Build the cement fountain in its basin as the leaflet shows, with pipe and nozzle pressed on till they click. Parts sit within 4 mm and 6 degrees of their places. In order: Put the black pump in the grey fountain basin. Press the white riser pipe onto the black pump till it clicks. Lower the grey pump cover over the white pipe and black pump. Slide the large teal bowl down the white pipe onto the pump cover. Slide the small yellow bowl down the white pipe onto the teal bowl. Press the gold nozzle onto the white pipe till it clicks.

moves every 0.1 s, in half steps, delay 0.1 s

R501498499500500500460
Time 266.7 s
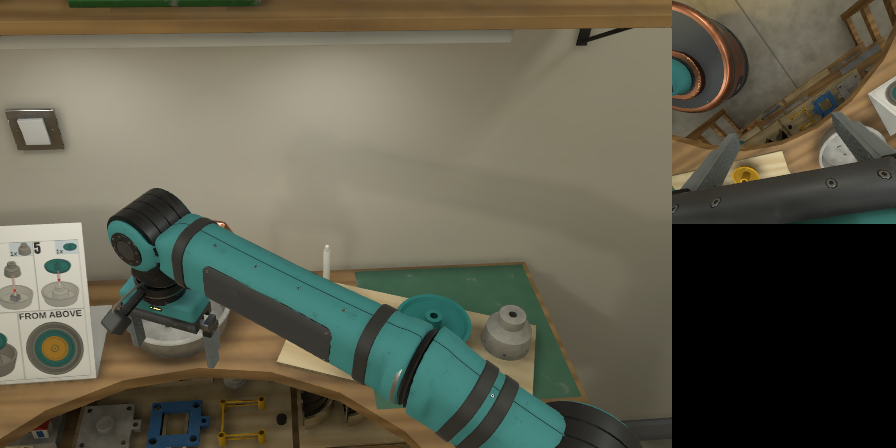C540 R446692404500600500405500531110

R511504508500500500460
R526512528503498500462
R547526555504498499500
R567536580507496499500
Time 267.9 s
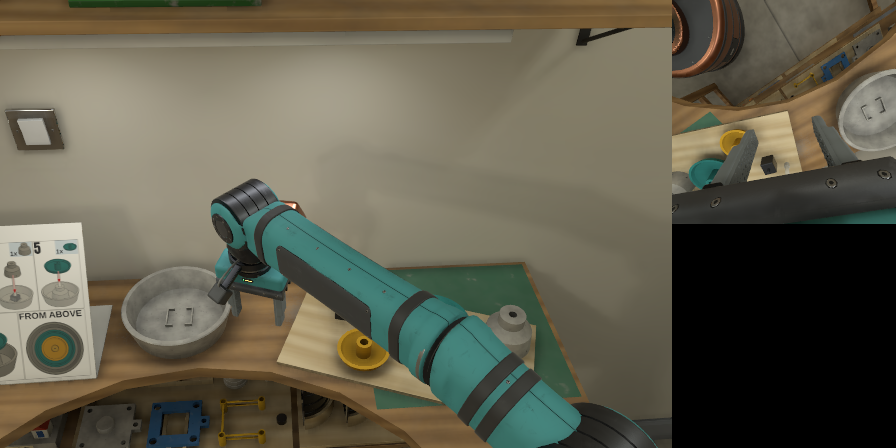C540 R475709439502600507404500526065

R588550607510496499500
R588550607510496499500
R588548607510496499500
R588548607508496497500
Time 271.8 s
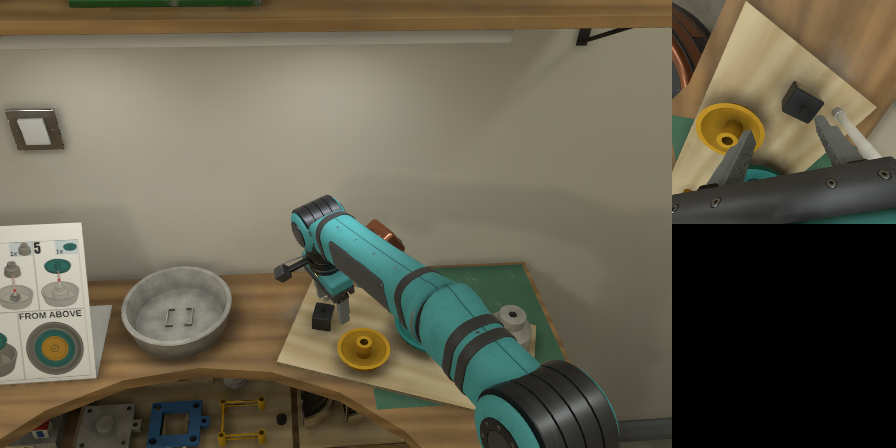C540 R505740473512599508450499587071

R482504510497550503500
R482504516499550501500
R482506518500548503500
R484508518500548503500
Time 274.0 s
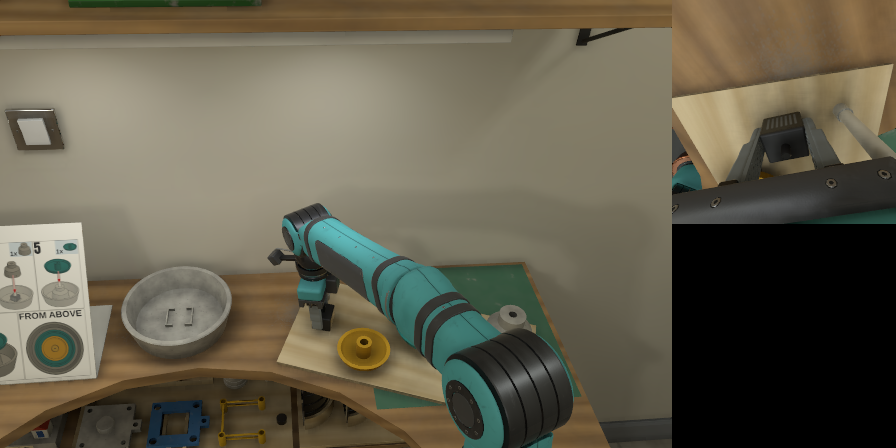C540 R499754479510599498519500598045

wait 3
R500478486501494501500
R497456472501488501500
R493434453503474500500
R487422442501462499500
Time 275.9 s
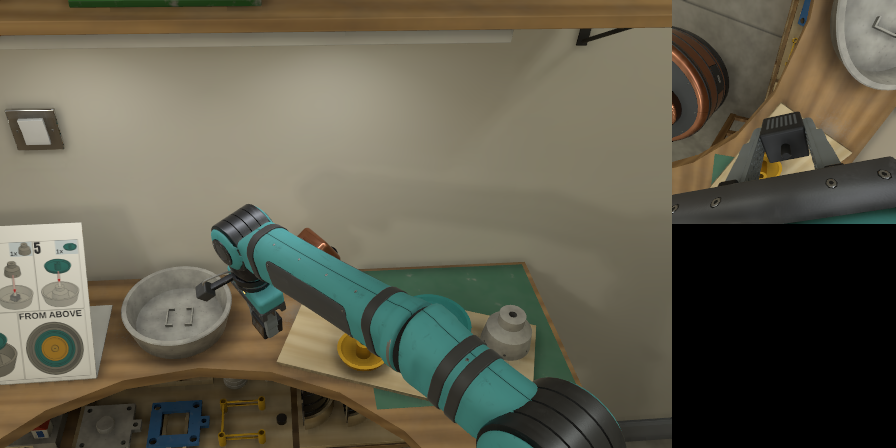C540 R472727450508599512438495578045

R408510530503450503500
R408516541503450503500
R408516553506450503500
R408518561506450503500
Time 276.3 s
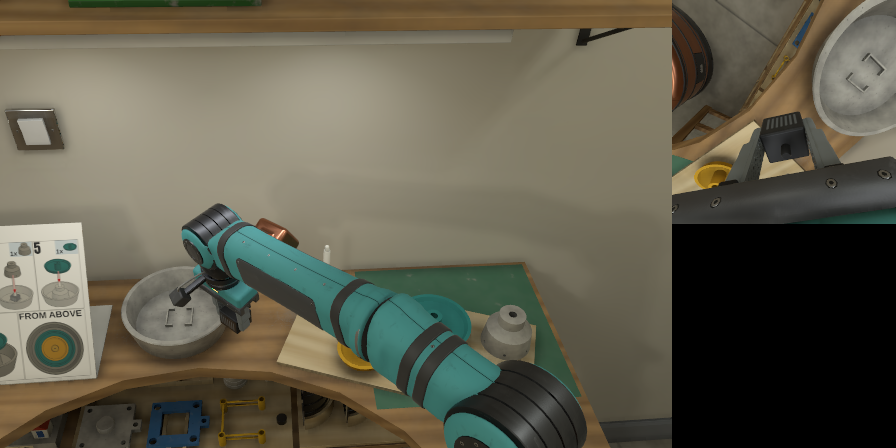C540 R457729455503599515419494558045

R408518567504450504500
R408522570503450503500
R410528568503450503500
R412534562503450503500
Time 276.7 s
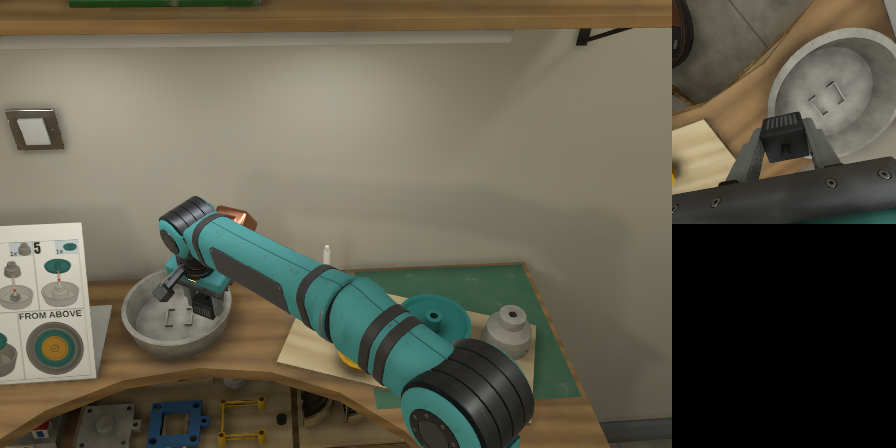C540 R442733466498599517406492533045

R421544554504450504500
R431552544503450506500
R449556531503456506500
R469552520501464504500
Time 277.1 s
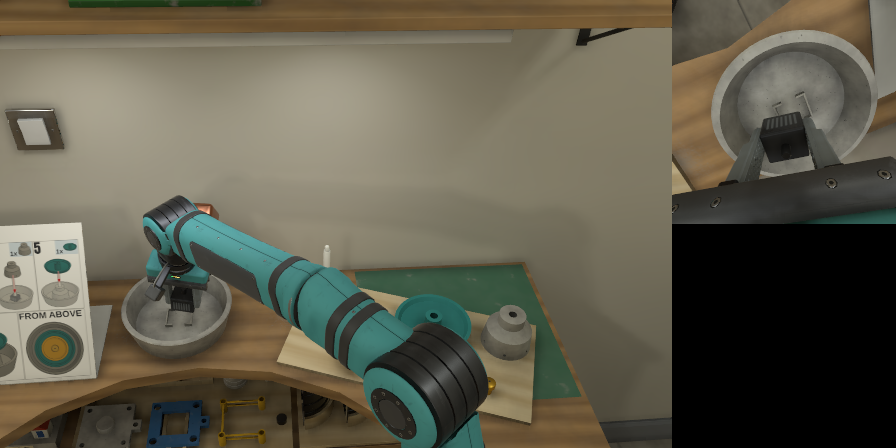C540 R429741476491598517401490506045

R486536509501476501500
R496516501501488501500
hold
hold
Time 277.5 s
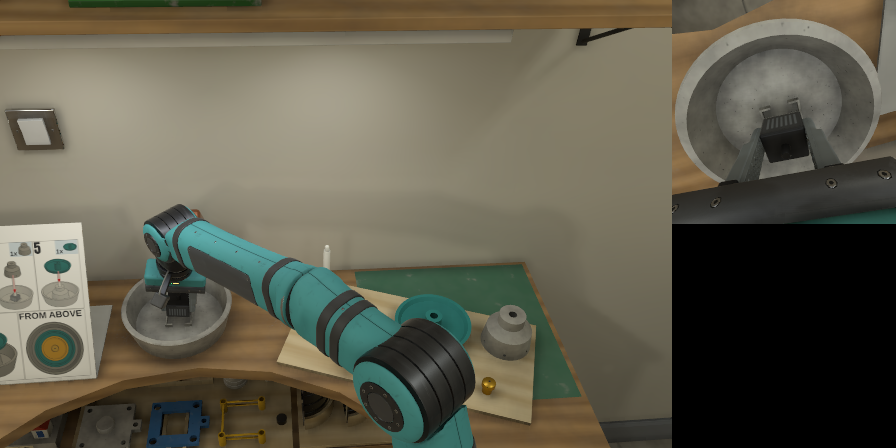C540 R426747478488598516401489492045

hold
R500504497499498501500
R499510499499496501500
R499514499
R500512497
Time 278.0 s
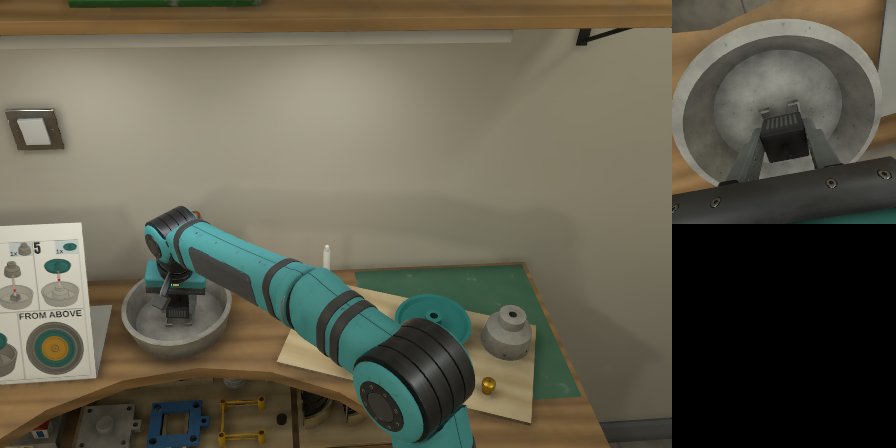C540 R426748478487598515401488491045

R500508497
R501504496
hold
R503500494
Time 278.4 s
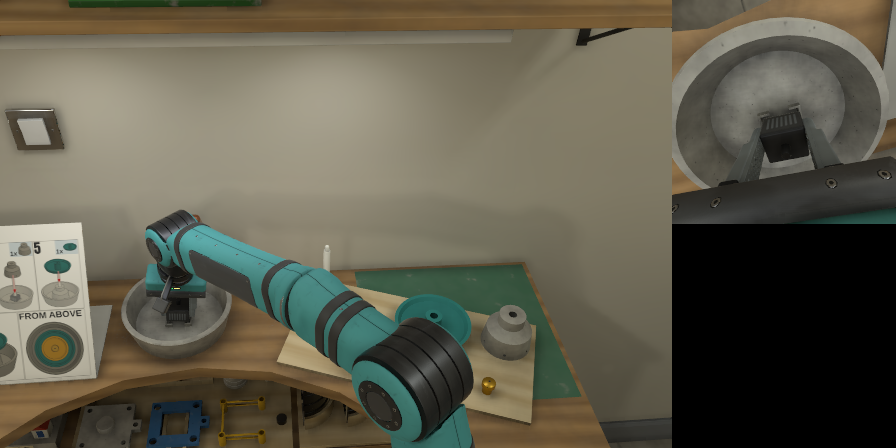C540 R426750477487598515401488491045

hold
R501500496
R503500497
R504502499
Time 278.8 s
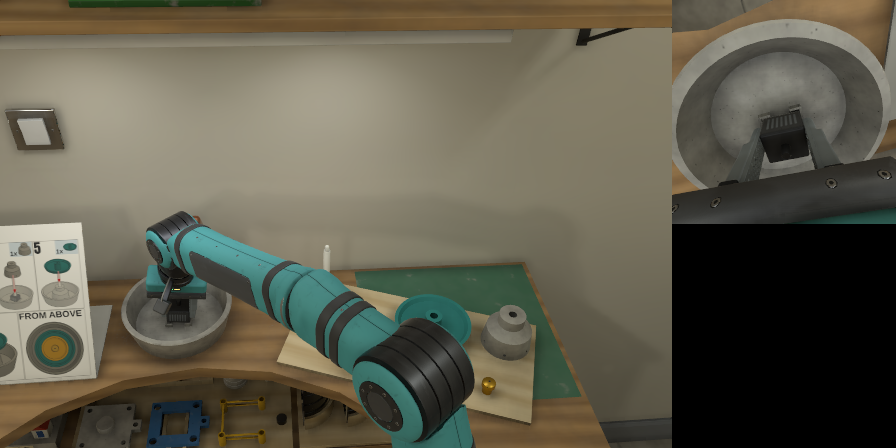C540 R426750477487598515401488490045

R504502499500500494500
R503504500500500489500
R499506499503500483500
R499508499501500482500
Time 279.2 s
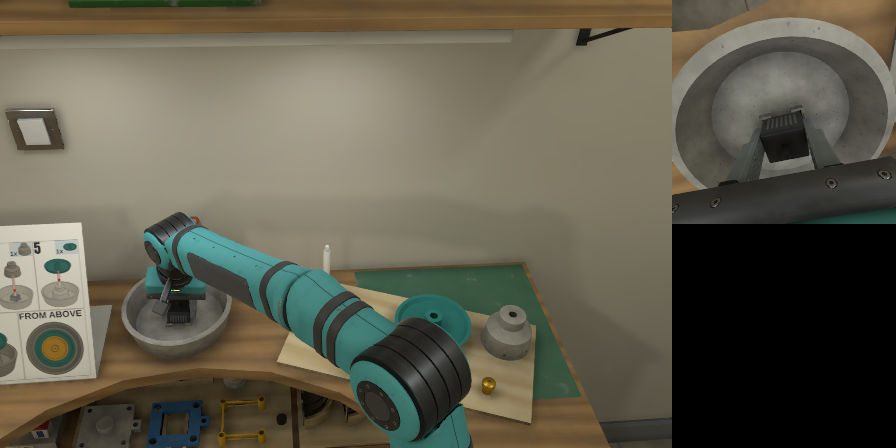C540 R426751477490598515401492490045

hold
R500502497501500493500
R500500497
hold
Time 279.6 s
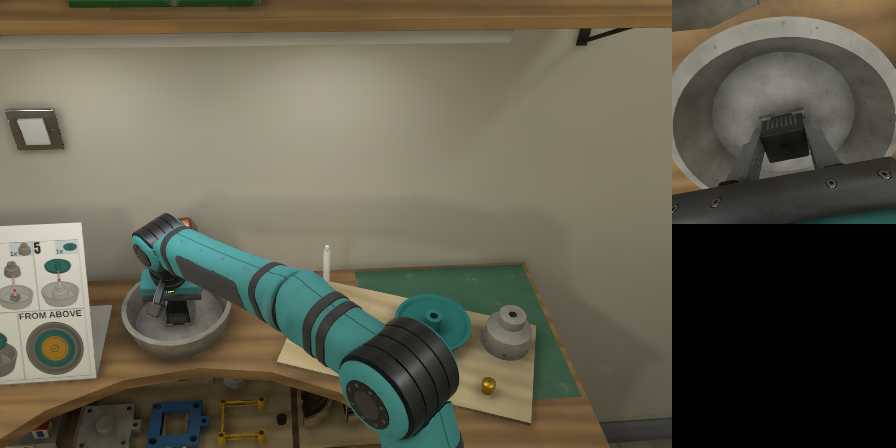C540 R426752477498599516400499491045

hold
R501496499
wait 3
R500496497500500500524
hold
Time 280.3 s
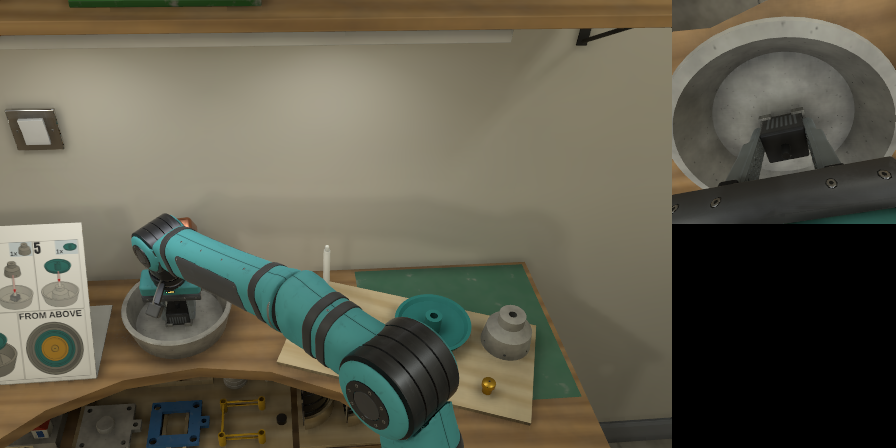C540 R426752477498599516400499490045

hold
R501498499
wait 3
R500472497
R501448496500504500471
